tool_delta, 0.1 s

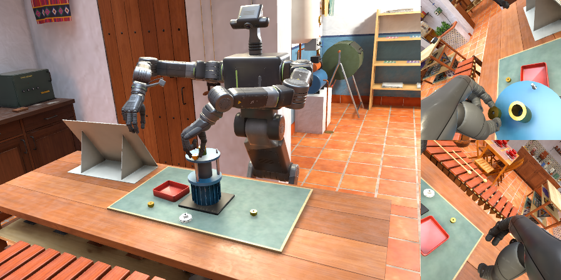R -323 403 1349, 0 100 0, -33 0 -94, 41, tips 15 19 124, 24 75 126, 6 75 125, -10 40 66, -22 39 59. L -88 448 1132, 0 100 0, 100 0 -3, 9, tips 15 -29 124, 16 -62 125, 6 -44 70, -10 -40 62, -21 -39 56. Base. Camera 1519, -2 33 94, 100 7 0

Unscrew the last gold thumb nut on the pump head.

R500500501500500500501t500500500i500499500m500500500r500500500l500500500 L501500500500500457491t502489497i501511497m500500497r500500497l500500498 B500500500
